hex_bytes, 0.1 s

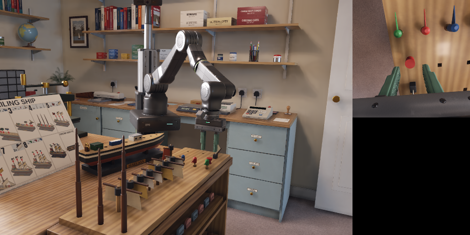R 139 322 1117, 0 100 0, -88 0 47, 40. Base. Camera 403, 0 18 98, 100 -3 0

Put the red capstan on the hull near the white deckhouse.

8007F88237F88007F5A35800800800
